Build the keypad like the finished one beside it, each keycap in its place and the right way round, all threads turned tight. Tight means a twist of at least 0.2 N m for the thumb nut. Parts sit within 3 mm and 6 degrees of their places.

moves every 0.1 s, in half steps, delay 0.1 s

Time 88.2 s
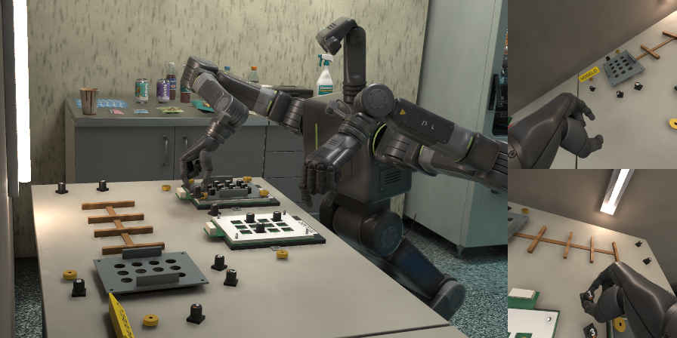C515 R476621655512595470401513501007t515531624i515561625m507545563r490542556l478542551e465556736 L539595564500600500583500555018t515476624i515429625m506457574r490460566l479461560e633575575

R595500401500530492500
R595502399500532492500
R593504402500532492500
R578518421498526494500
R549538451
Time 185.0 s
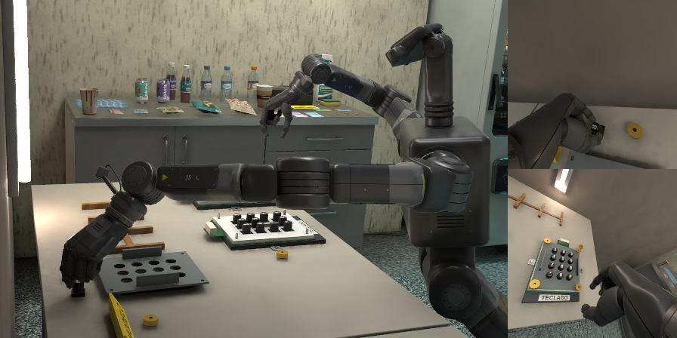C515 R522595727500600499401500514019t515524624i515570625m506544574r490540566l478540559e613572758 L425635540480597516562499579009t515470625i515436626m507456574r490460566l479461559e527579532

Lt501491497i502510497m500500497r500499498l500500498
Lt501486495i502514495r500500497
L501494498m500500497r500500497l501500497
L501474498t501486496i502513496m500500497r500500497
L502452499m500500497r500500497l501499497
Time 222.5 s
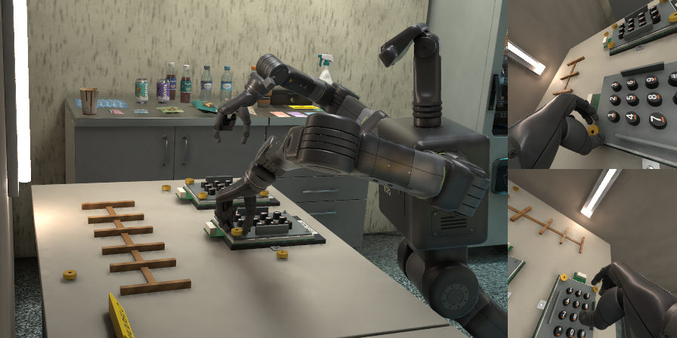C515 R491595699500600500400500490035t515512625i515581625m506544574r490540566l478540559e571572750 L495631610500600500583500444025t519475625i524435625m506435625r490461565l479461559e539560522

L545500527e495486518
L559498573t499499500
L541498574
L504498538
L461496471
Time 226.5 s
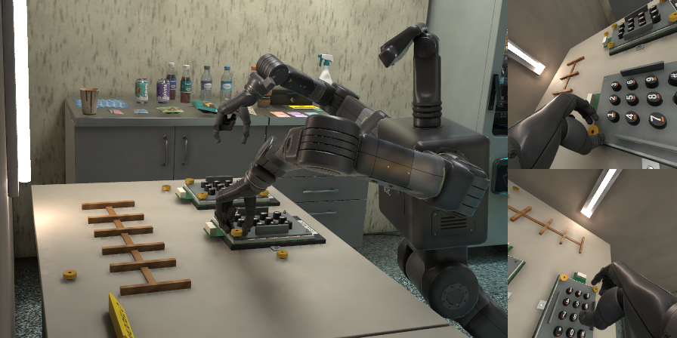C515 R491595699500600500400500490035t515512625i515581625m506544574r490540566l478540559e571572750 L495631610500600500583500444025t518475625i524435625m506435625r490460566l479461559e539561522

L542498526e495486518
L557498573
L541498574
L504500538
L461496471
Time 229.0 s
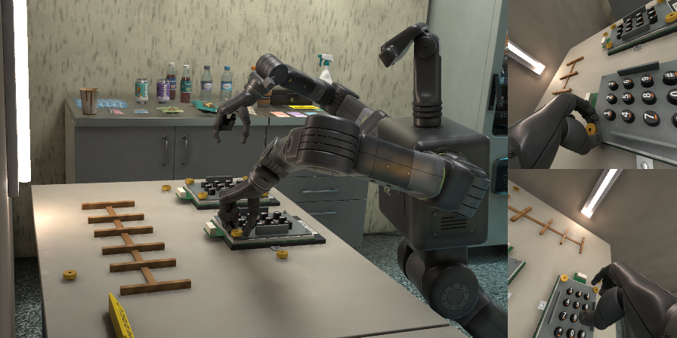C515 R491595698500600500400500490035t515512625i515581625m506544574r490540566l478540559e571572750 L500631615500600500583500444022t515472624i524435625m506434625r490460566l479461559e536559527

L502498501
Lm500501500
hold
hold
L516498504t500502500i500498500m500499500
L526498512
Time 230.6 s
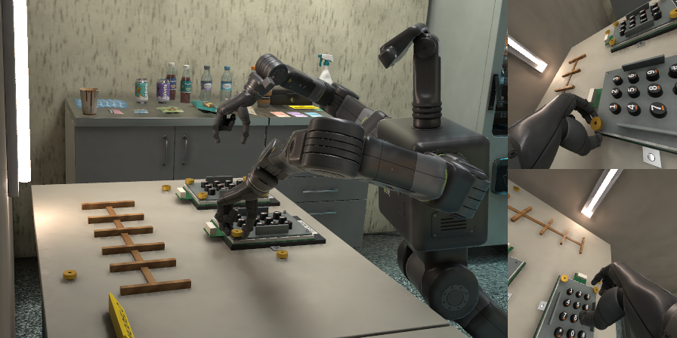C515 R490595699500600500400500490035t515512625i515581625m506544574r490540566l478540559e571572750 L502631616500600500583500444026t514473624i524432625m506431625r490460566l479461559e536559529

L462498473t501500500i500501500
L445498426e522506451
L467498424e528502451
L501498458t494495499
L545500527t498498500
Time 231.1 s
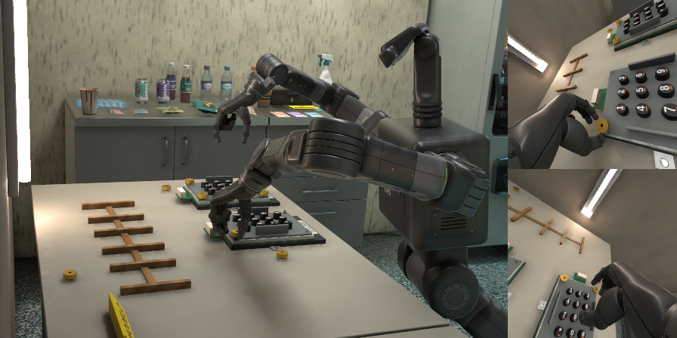C515 R491595698500600500400500490035t515512625i515581625m506544574r490540566l478540559e571572750 L495631608500600500583500444026t516474624i524434625m506433625r490460566l479461559e539560521

L559496573
L539496574
L504498538
L461498471e504500484
L446500425e523502448
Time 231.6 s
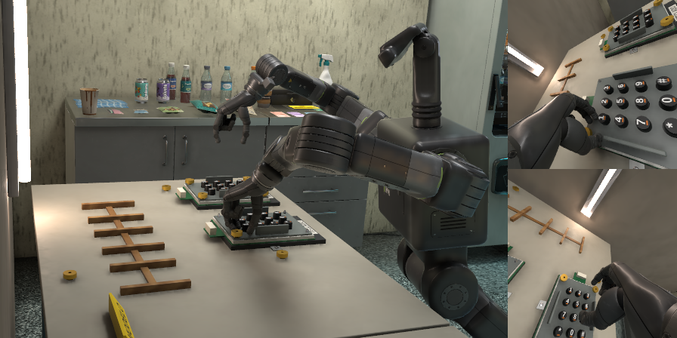C515 R491595699500600500400500490035t515512625i515581625m506544574r490540566l478540559e571572750 L501631619500600500583500444025t515473624i524433625m506433625r490460566l479461559e536560528

L467498426
L498498455
L542498524
L559496571
L539498574
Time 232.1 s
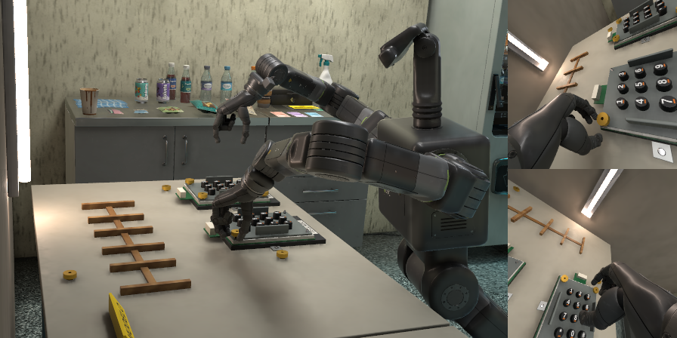C515 R490595698500600500400500490035t515512625i515581625m506544574r490540566l478540559e571572750 L499631611500600500583501445027t515473624i523430626m506433625r490460566l479461559e537560525

L504498538
L459498472e505500486
L444498424e522502452
L467498426
L498496455
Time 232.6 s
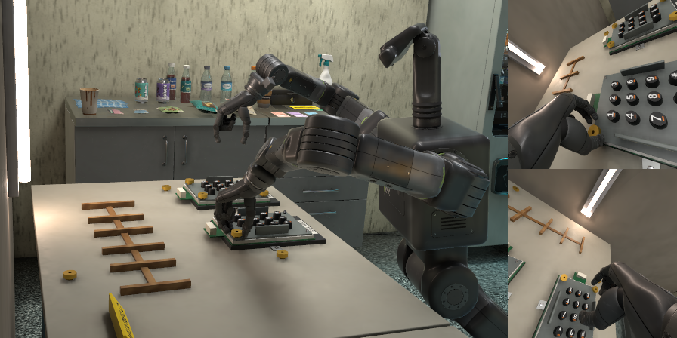C515 R491595699500600500400500490035t515512625i515581625m506544574r490540566l478540559e571572750 L495631610500600500583500444028t517476625i524433625m506433625r490460566l479461559e539560522

L525500510
L526498541
L519498538
L511498518
hold
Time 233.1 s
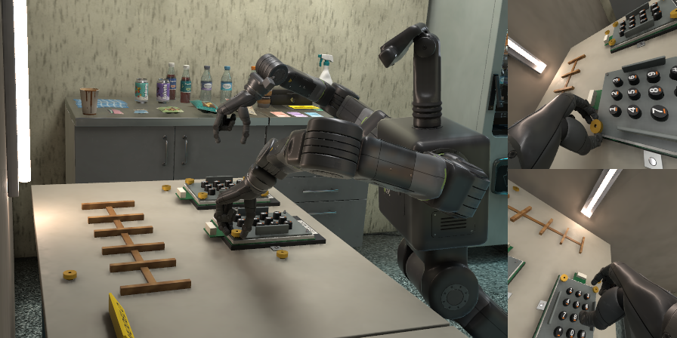C515 R491596699500600500400500490035t515512625i515581625m506544574r490540566l478540559e571572750 L499631613500600500583500444025t514473625i524433625m506433625r490460566l479461559e537560525

Lt501499500
hold
hold
Li500503500m500503500
L499498498i500505500m500505500
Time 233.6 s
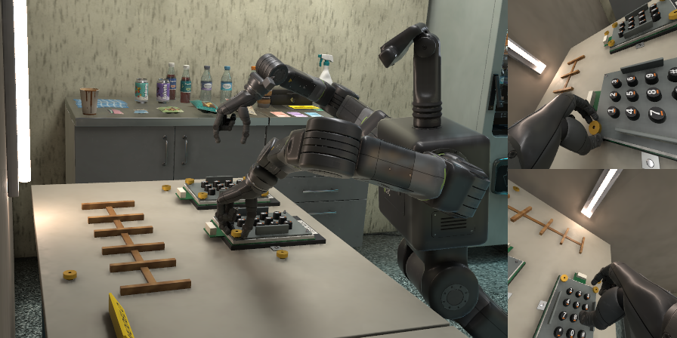C515 R491595699500600500400500490035t515512625i515581625m506544574r490540566l478540559e571572750 L499631613500600500583500444025t514473625i524433625m506433625r490460566l479461559e537560525

Li500505500m500505500
Li500505500m500505500
Lt500497500i500501500m500501500
L503498497500504500500t501484496i499506498m500506497r500500499l500500499
L503498497500520500500t503471490i498512495m499511494r500500497l500500497
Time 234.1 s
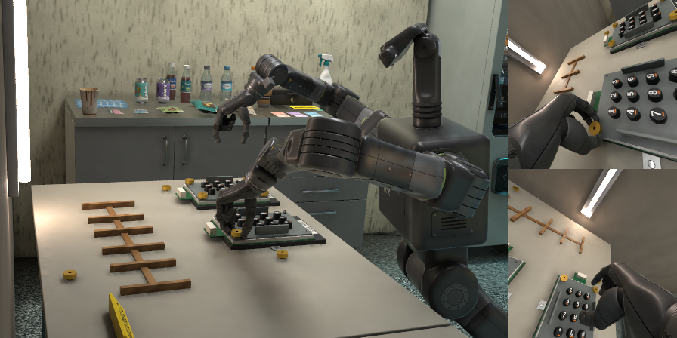C515 R491595699500600500400500490035t515512625i515581625m506544574r490540566l478540559e571572750 L499631613500600500583500444020t515473625i524438626m506438626r490460566l479461559e537560525

L504498499500536500500t504464484i497517493m499516492l501500497
L502498499500548500500t504466485r500500497e505502488
L502496499500550500500t503466486i497519493m500516493r500500497l501499498
L502496499502550499500l501499498
L502496501502552499500t499470488i497517494m500513494r500500497l500500498
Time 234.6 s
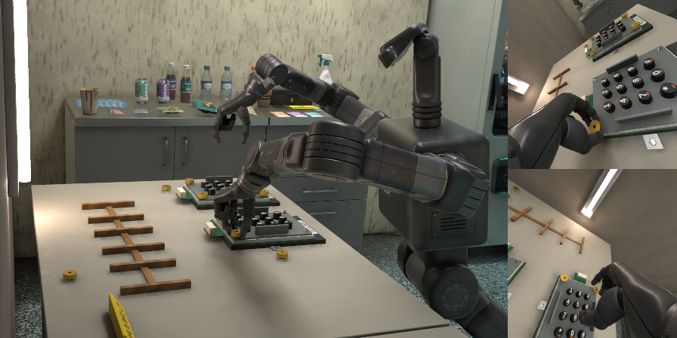C515 R490595699500600500400500490035t515512625i515581625m506544574r490540566l478540559e571572750 L498631613500600500557500418016t519470624i524438625m506440625r490460561l479460555e538562522

L504496501500552500500t498467485i496518493m500514493l500500498
L506496500501548502500r500499497l500500498
L506498500500532500500t496467485l500499498
L506496500500516500500i498519492r500499498
L506496500
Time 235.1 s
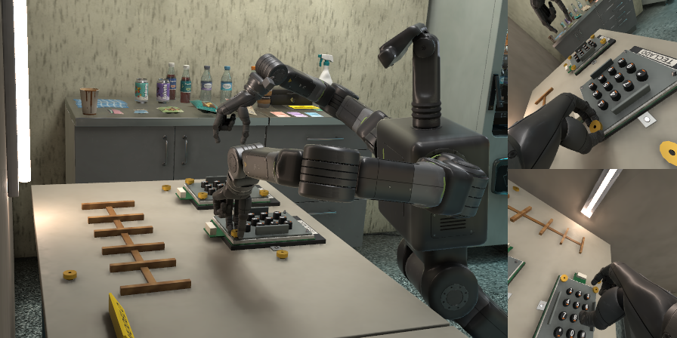C515 R490595699500600500400500490035t515512625i515581625m506544574r490540566l478540559e571572750 L498631613500600500528500404016t520470624i523438626m505440625r490459557l479459552e537570520

Lt494467485r500499499l500499499
hold
L506496500500510500500
L506498500500530500500t494467485i497518493r499499499
L506498500500546500500
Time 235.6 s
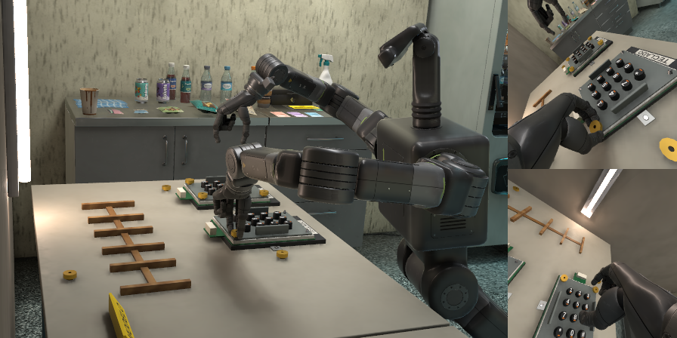C515 R491595699500600500400500490035t515512625i515581625m506544574r490540566l478540559e571572750 L498631613500600500521500402016t519470624i525439625m506440625r490458556l478458551e536572521

L506496500500552500500e484534519
L506496500500552500500
L506496500500552500500t493467485i495517493
L506496500500544500500
hold
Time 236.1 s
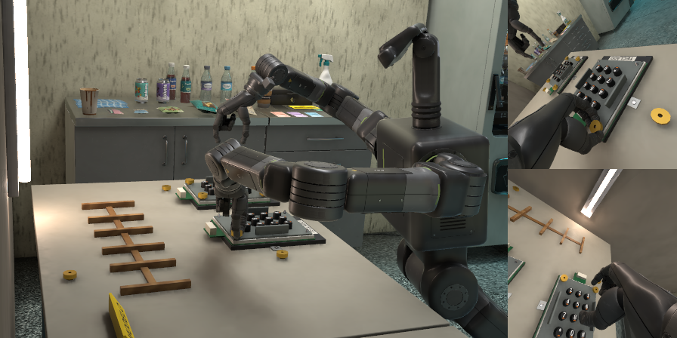C515 R490595699500600500400500490035t515512625i515581625m506544574r490540566l478540559e571572750 L498631613500600501480501402016t519470624i524438625m506441624r490458556l478458551e533580526

Lt491467485m500513494
hold
hold
L506498498498514501500
L506498498498524501500t490467485r500499500
L506498498500528500500e488504524
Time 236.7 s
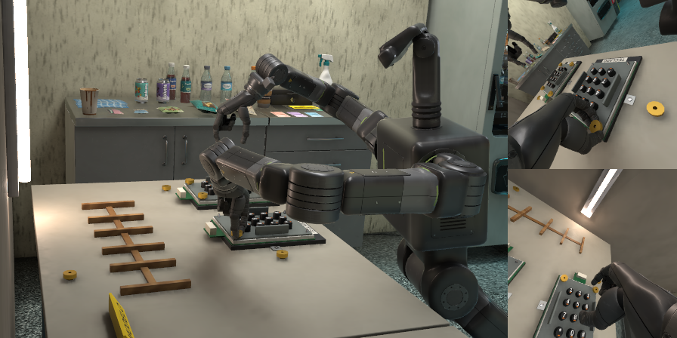C515 R491595699500600500400500490035t515512625i515581625m506544574r490540566l478540559e571572750 L498631613500600500471500404016t519470624i524438625m505441625r490457556l478458551e532581527

L506496498500526500500
L506496498498518501500t489467485
hold
hold
Lt495475491i498515495m501510496
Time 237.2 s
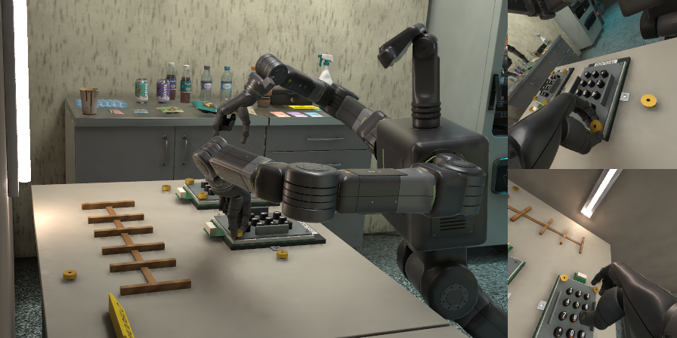C515 R490595699500600500400500490035t515512625i515581625m506544574r490540566l478540559e571572750 L498631613500600500461500408016t518470624i524438625m505441625r490457556l478458551e531581530

Lt496491498i499505499m500503499
L506494498t500501500i500499500m500499500
hold
Lt499501500i500498500m500498500
Lt499501499i500497499m500498499
Lt499504499i500494500m500494499r500501501l500501501
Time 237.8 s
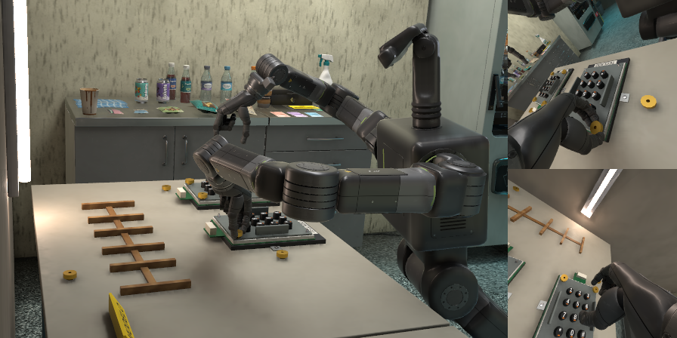C515 R491595699500600500400500490035t515512625i515581625m506544574r490540566l478540559e571572750 L499631613500600500460500408022t519474625i524436626m505438625r490457556l478458551e531581530

L501494498t498506499i500494500m501490499r500500503
L501470498t497504500m501492500r500502506l501502505
L502446499m501496501r500501503l501501504
L504452499i500499500r500503504
Lr500501505l501501503
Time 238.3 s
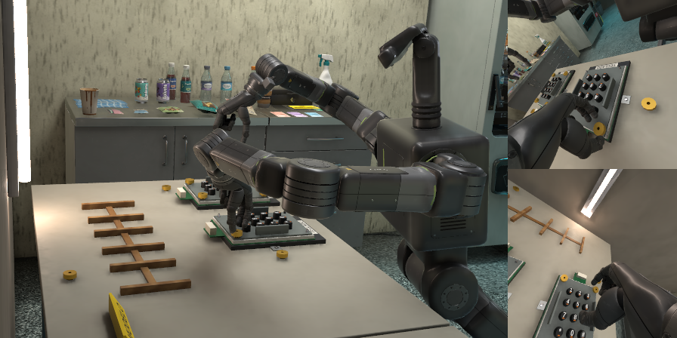C515 R491595699500600500400500490035t515512625i515581625m506544574r490540566l478540559e571572750 L499624613500600500460500409035t516479624i524429625m506428625r490459561l479460555e531578530

Lt499499500
Lr500500502l500501502
L501498498r500500501l500500502
hold
hold
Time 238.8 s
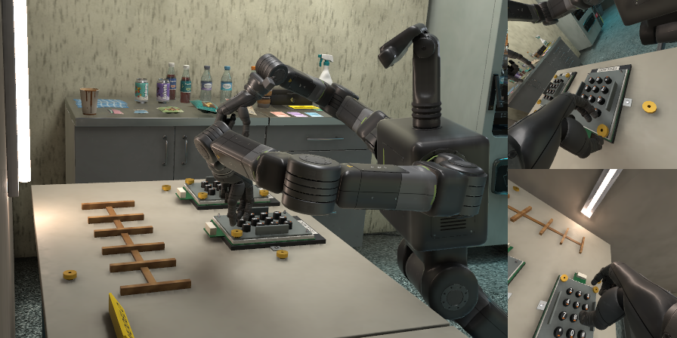C515 R491595699500600500400500490035t515512625i515581625m506544574r490540566l478540559e571572750 L499623613500600500460500409034t515478624i524429625m506428625r490460566l479461559e531578530

L501498498
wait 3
B501497498
B504488491
L502498499 B509475481
B513462471
B517452464
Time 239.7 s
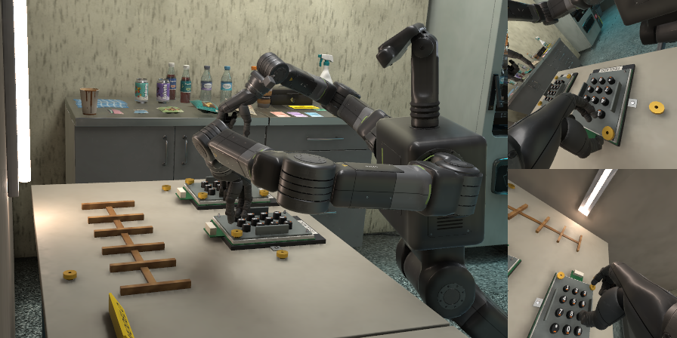C515 R491595708500600501400500494035t515512625i515581625m506544574r490540566l478540559e574572761 L496623622500600501456500410034t515478624i524429625m506428625r490460566l479461559e523578543

B519445459
B519442456
L503496497 B518443457
B517448461
B515455466
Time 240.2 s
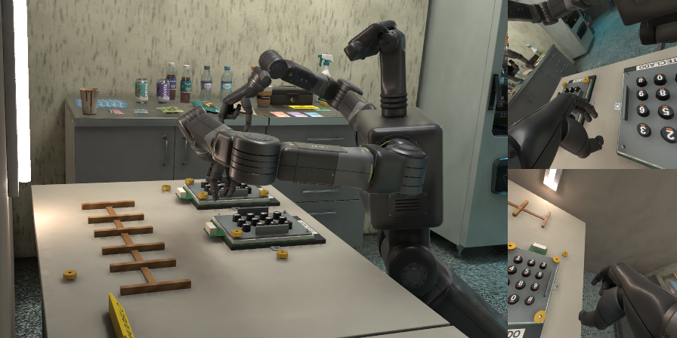C515 R494596755500600500400500509035t515512625i515581625m506544574r490540566l478540559e584572793 L486623669500600500443500418034t515478624i524429625m506428625r490460566l479461559e501578585

B512467474
B507480484
hold
hold
hold
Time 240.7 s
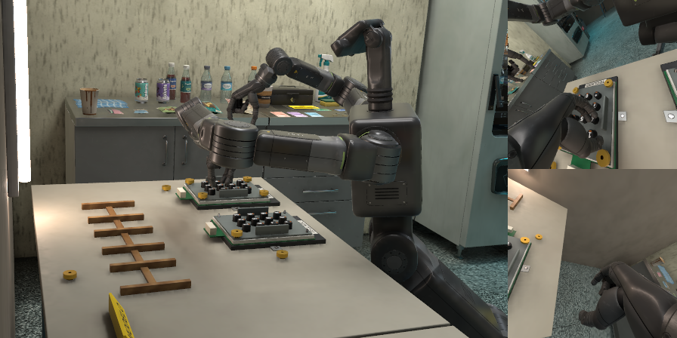C515 R498595774500600500401500515035t515512625i515581625m506544574r490540566l478540559e588572803 L485623689500600500438500421034t515478624i524429625m506428625r490460566l479461559e496578599

hold
hold
hold
hold
hold
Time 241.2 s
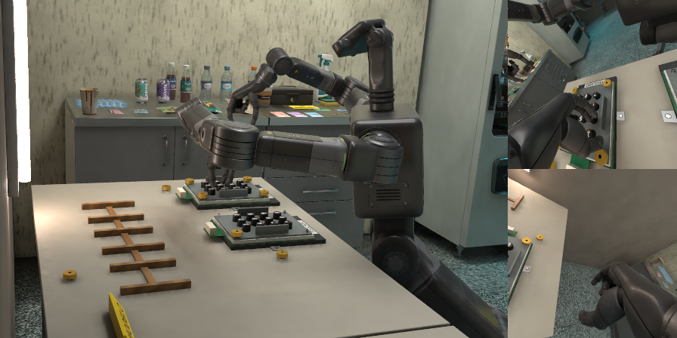C515 R498596774500600500401500515035t515512625i515581625m506544574r490540566l478540559e589572803 L485623689500600500438500421034t515478624i524429625m506428625r490460566l479461559e495578600

R503496495 L481498514500476500500
L458498534500450500500
L430498556500422500500e500476523
L417496566501404502500e502460531
L406494573501392502500e504448551
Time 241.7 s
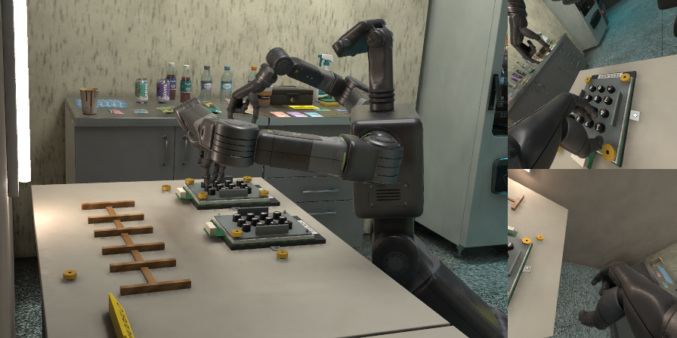C515 R498596773500600500401500515035t515512625i515581625m506544574r490540566l478540559e589572803 L475624696501600499472499404034t515478624i524429625m506428625r490460566l479461559e495574604

L407494575502390501500e507440573
L405494576502390501500e516438595
L406496573501392504500e523448616
L420508563501408504500e523478616
L440526547501428504500e514520596
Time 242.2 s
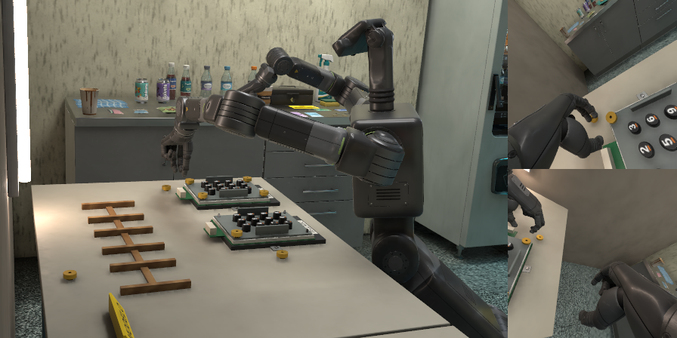C515 R498595773500600500401500515035t515512625i515581625m506544574r490540566l478540559e589572803 L451623715501600499560499420034t515478624i524429625m506428625r490460566l479461559e499562628

L464542527501456504500e501548558
L484552509e492560523
L496536499
hold
L504498499
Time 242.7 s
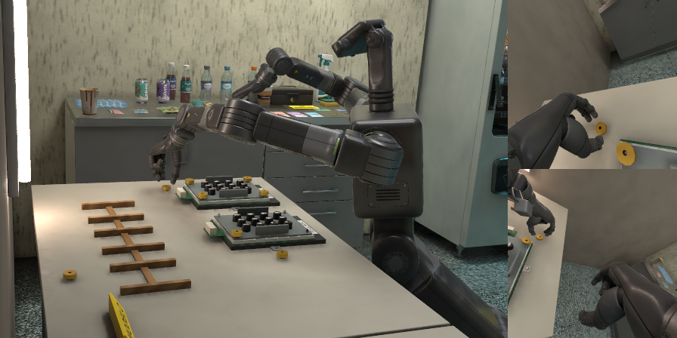C515 R498596773500600500401500515035t515512625i515581625m506544574r490540566l478540559e589572803 L444633720500600500578500438034t515478624i524429625m506428625r490460566l479461559e498571634

L504498499500500500500
hold
L501498498
hold
hold
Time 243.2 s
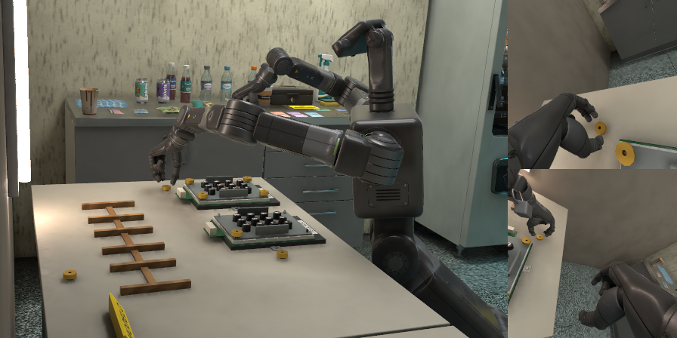C515 R498596773500600500401500515035t515512625i515581625m506544574r490540566l478540559e589572803 L445633720500600500578500438034t515478624i524429625m506428625r490460566l479461559e498571634

hold
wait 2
L501518498e497522503
L502534499e495540504
L502532499
hold
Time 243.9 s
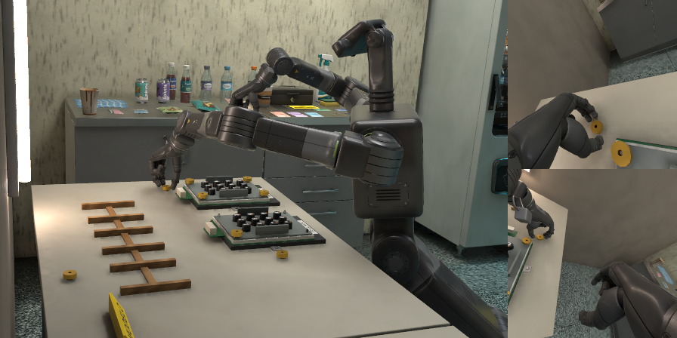C515 R498596773500600500401500515035t515512625i515581625m506544574r490540566l478540559e589572803 L445638720500600500578500438034t515478624i524429625m506428625r490460566l479461559e498576634

hold
L503496497
hold
L501498498t500495500i500506500m500506500
Lt500490500i500511500m500511500
L501500498t500499500i500501500m500501500e499514502
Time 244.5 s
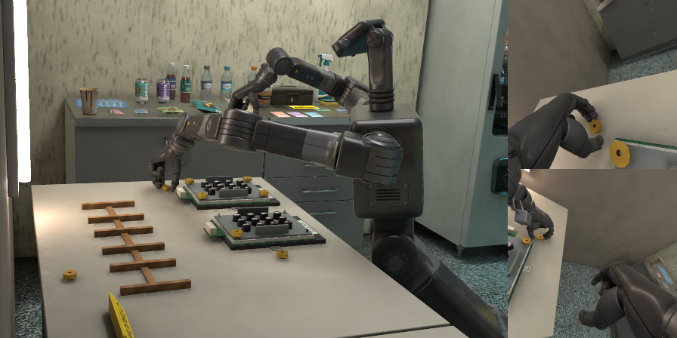C515 R498596773500600500401500515035t515512625i515581625m506544574r490540566l478540559e589572803 L445638720500600500578500438029t515475624i524432626m506432626r490460566l479461559e498577634

Lt500494499i499503499m500502499r500500499l500500499e498514501
Lt501489497i499504498m500504498r500500497l501500498
Lt501485496i499508498m500508497l501500497
Lt501492498i500506499m500505499r500500497
Lr500500497l501500497
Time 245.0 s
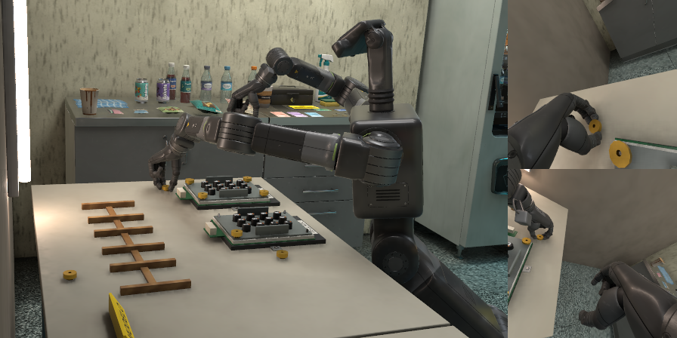C515 R498596773500600500401500515035t515512625i515581625m506544574r490540566l478540559e589573803 L445638720500600500578500438019t515470624i524436625m506435625r490460563l479461557e497578634

L502484499t501492498i499505499r500500497
L502462499t501491498m500505498r500500497l500500498e502496499
L502444499r500500497l500500498e501496498
L503442497t501490498l500499498e499498498
R501498498 L503456495r500499498
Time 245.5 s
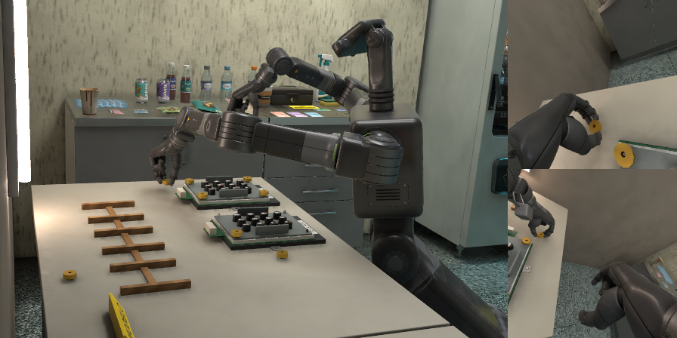C515 R498595773500600500401500515035t515512625i515581625m506544574r490540566l478540559e589572803 L445631720500600500578500438020t515471624i524436625m506436625r490460559l479461553e497577633

L501476496t501489497i499506498r500499498l500499499
Ll500499499
Lr500499499
Lm500505498l500499499
L503494495502498499500t501488497r499499499l500499499
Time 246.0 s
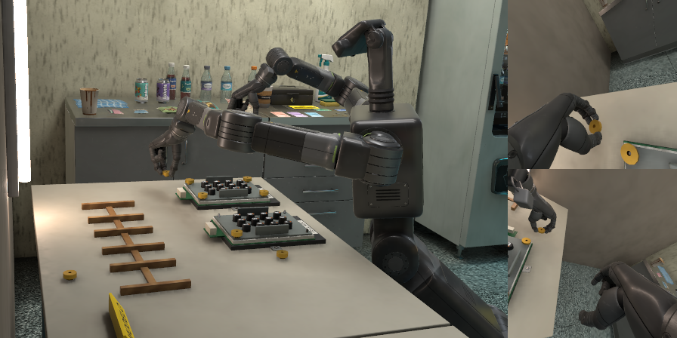C515 R498596773500600500401500515035t515512625i515581625m506544574r490540566l478540559e589572803 L445627720500600500578500438019t515470624i524436625m506436625r490459557l478459551e497576632

L513478480502486499500r499499499
L525464456500470500500m500506498r500499499
L545468421500456500500r500498499
L562486392499448498500t501487496
L573498372499442498500
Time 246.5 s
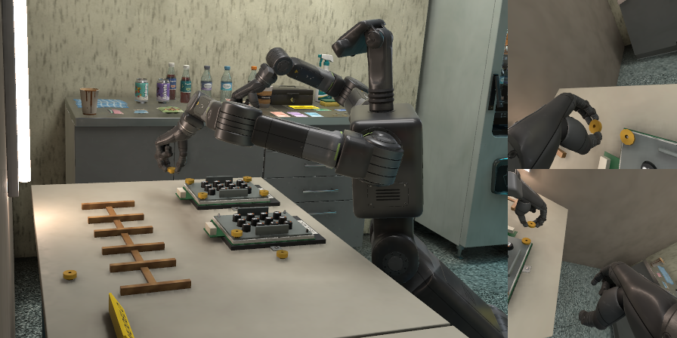C515 R498595773500600500401500515035t515512625i515581625m506544574r490540566l478540559e589572803 L453622707500600501592500461019t515470624i524436625m507436625r490457556l478458551e496569619

L578498367499440498500
L578500367498440499500e511470418
L578498367498440499500e515470425
L578498367498440499500e517474427
L578500367499440496500e518484429
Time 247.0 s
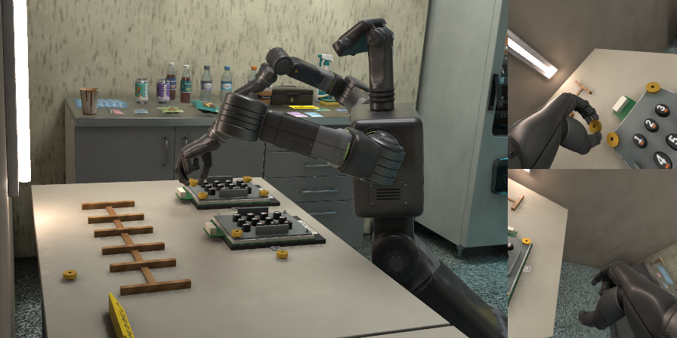C515 R498596773500600500401500515035t515512625i515581625m506544574r490540566l478540559e589572803 L471622674499600501599501511019t515470624i524436625m507436625r490457556l478458551e499562598

L576500367499436496500e518490435
L573504372497436497500e522484444
L556520402498454499500e520480459
L537538438498476499500e510494476
L519536472
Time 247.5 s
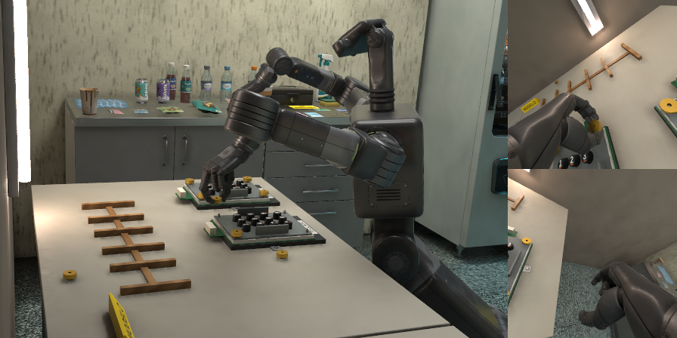C515 R498595773500600500401500515035t515512625i515581625m506544574r490540566l478540559e589572803 L486626648499600501586500551019t515470624i524436625m507436625r490457556l478458551e504558584

L508518490
hold
hold
hold
hold
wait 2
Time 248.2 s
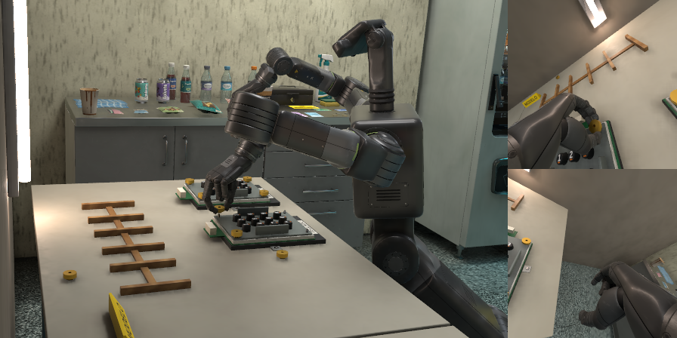C515 R498596773500600500401500515035t515512625i515581625m506544574r490540566l478540559e589573803 L487628647500600500586500552019t515470624i524436625m507436625r490457556l478458551e503560584

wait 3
L501500498
L501504498
L501506498
L501508498
L501506498
L502504499498504501500
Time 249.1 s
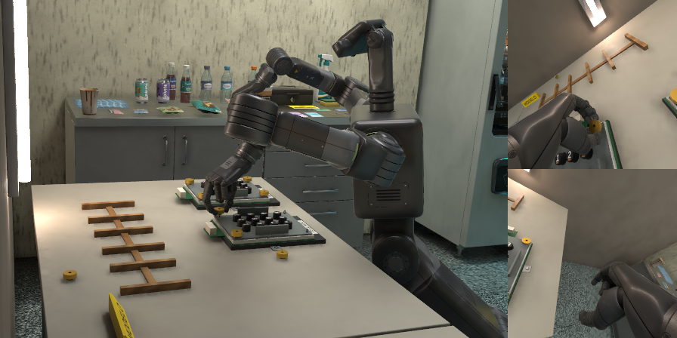C515 R498596773500600500401500515035t515512625i515581625m506544574r490540566l478540559e589573803 L487630647500600501586499552019t515470624i524436625m507436625r490457556l478458551e503561584

L501500498498522501500
L501500498500546500500
L501500496502566499500e528504436
L501498496502580499500
L501498496500588500500
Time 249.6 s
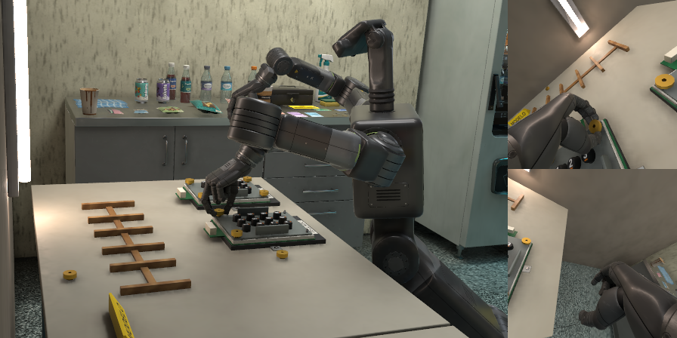C515 R498596773500600500401500515035t515512625i515581625m506544574r490540566l478540559e589573803 L487631647501600500598500520019t516470624i524436625m506436625r490457556l478458551e508562573

L501498498500588500500e550518416
L501494498501560502500
L501490498
L501492498502504499500
hold
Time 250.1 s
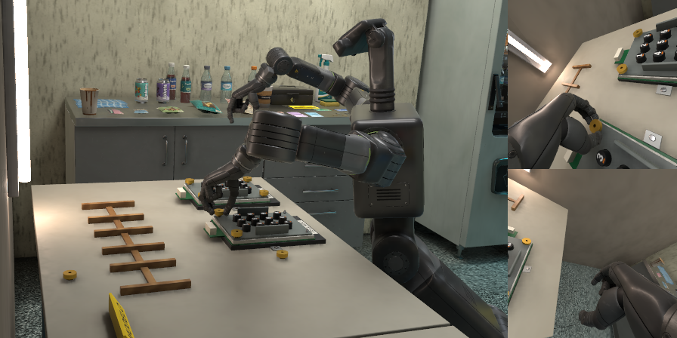C515 R498596773500600500401500515035t515512625i515581625m506544574r490540566l478540559e589572803 L487630647500600499596500471019t516470624i524435625m507436625r490457556l478458551e515564562

hold
L502492499
hold
L500494500500508500500t500494498i500504499m500503498
L498494501501522502500t501500500i500499500m500501500
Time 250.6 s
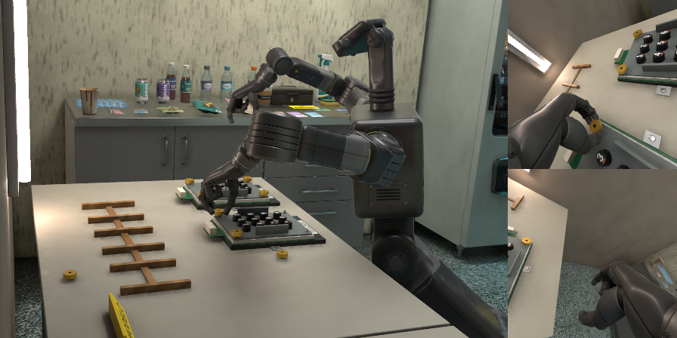C515 R498595773500600500401500515035t515512625i515581625m506544574r490540566l478540559e589572803 L487630647501600500595499470020t516470624i524435625m507436625r490457556l478458551e515564561

L498496501502532501500t500501500i500499500m500499500
L500498500502536499500t500499500m500499500
L501502498500536500500i500501500
L501502498500536500500i500501500
L512502505500528500500t499497499
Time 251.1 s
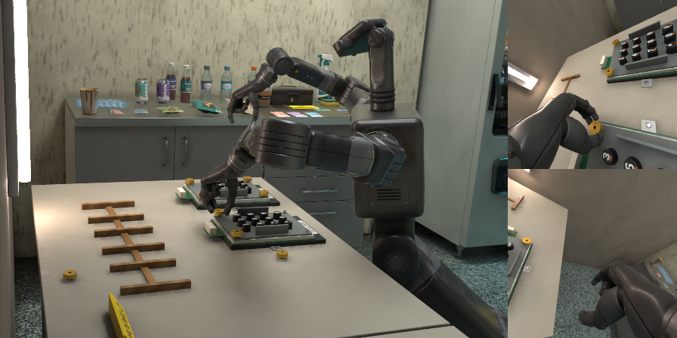C515 R498595773500600500401500515035t515512625i515581625m506544574r490540566l478540559e589572803 L487630647500600500582500443023t518473624i524435625m507435625r490457556l478458551e519567556

L531502521500516500500t498497499e492494510
L533502530t499497499e480488526
L512502530m500503500e477488529
L475498499t500500501
L443498449t499501501i500499500m500501500r500501502l500501501
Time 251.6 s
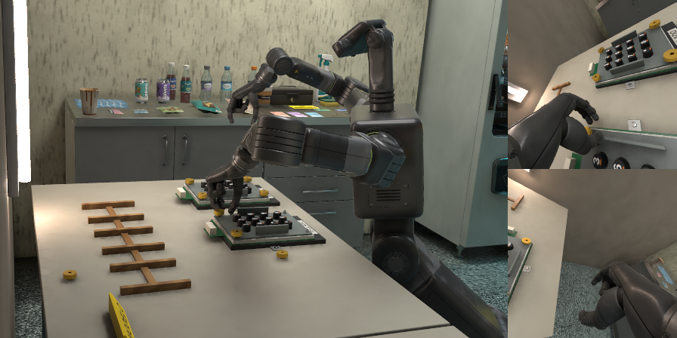C515 R498595773500600500401500515035t515512625i515581625m506544574r490540566l478540559e589572803 L489630652500600500578500438019t516470624i524436625m507435626r490457556l478458551e517565559

L448500425m500499500r500502506l500502505
L478500435t493499499r500502504l501502505
L522500488t494495499
L557498549t499499500r500500502e471484531
L555498574l500500502e450476553
